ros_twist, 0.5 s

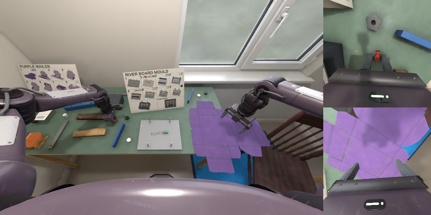R 440 -407 133, 0 0 -100, -85 -53 0, 110. L 534 340 15, 0 0 -100, -100 -8 0, 27. Base. Head 0 52. Camera 131 -1 689, 61 0 -79, 0 -100 0

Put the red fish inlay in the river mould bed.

right_twist: {linear: {x: 0.000, y: 0.000, z: 0.000}, angular: {x: 0.00, y: 0.00, z: 0.00}}
right_gripper: {position: 0.110}
left_twist: {linear: {x: 0.000, y: -0.001, z: 0.000}, angular: {x: 0.00, y: 0.00, z: 0.00}}
left_gripper: {position: 0.012}
cmd_vel: {linear: {x: 0.000, y: 0.000}, angular: {z: 0.000}}
head: {pan: 0.00, tilt: 0.00}
